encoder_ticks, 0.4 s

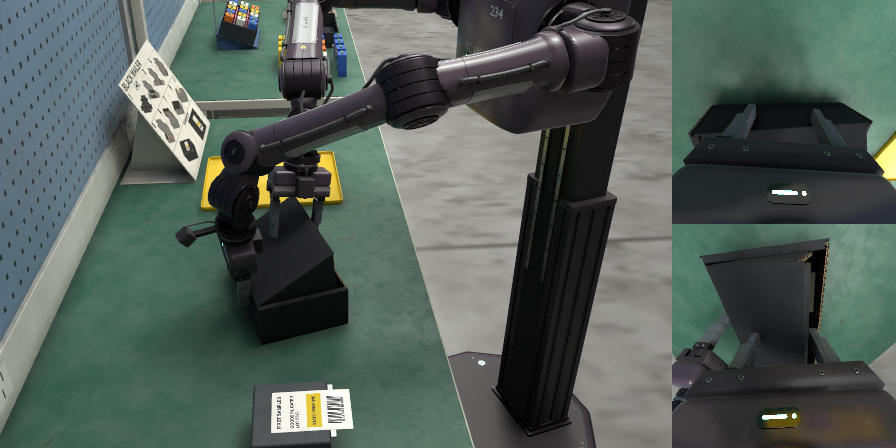R joints 92 23 -110 97 -57 -8 71, 502 -22 127, 19 17 -97, -98 0 -20, 70. L joints 86 -3 -129 40 -48 32 -34, 626 21 68, 1 -21 -98, 0 -98 21, 80. Torso joints 795. Base. Camera 792 1042 806, -28 -81 -52, -94 34 -1
3097,2311,793,3147,1395,1955,2857,70,3027,2019,579,2504,1501,2416,1667,80,795,0,0,2048

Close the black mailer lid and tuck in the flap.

3071,2305,780,3133,1416,1937,2840,69,3025,2015,574,2502,1500,2426,1659,80,795,0,0,2048
